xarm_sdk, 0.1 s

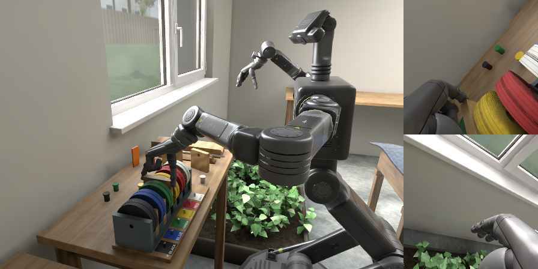R 330 -469 305, 0 0 -100, 91 -42 0, 96, tips 15 -12 123, 21 106 124, 4 106 125, -13 107 122, -28 104 102. L 477 376 136, 7 25 -97, -100 1 -7, 60, tips 15 5 125, 15 -95 126, 7 -45 62, -10 -43 56, -21 -38 54. Base. Camera 147 1033 534, 27 -91 -33, -96 -29 1
right.set_servo_cartesian([329.7, -469.3, 305.1, -179.8, 0.1, 65.2])
right.set_gripper_position(850)
right.move_thumb(14.9, -12.0, 123.1)
right.move_index(21.1, 105.6, 124.2)
right.move_middle(4.0, 106.3, 125.3)
right.move_ring(-12.5, 106.7, 121.6)
right.move_little(-28.1, 104.4, 102.2)
left.set_servo_cartesian([477.3, 376.4, 136.2, -176.1, 14.6, -89.8])
left.set_gripper_position(531)
left.move_thumb(15.2, 4.8, 124.7)
left.move_index(15.4, -95.2, 125.8)
left.move_middle(6.6, -45.3, 62.5)
left.move_ring(-10.4, -42.7, 55.9)
left.move_little(-21.0, -38.4, 54.2)
base.move(0.0, 0.0, 0.0)

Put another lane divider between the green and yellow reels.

right.set_servo_cartesian([329.7, -469.4, 305.0, -179.7, 0.1, 65.2])
left.set_servo_cartesian([477.5, 377.4, 134.9, -176.1, 14.6, -89.8])
left.set_gripper_position(397)
left.move_thumb(16.0, -22.6, 126.8)
left.move_index(16.3, -69.3, 126.5)
left.move_middle(6.6, -45.0, 63.1)
left.move_ring(-9.8, -42.0, 56.1)
left.move_little(-19.5, -38.8, 54.1)
base.move(0.1, 0.0, 0.0)
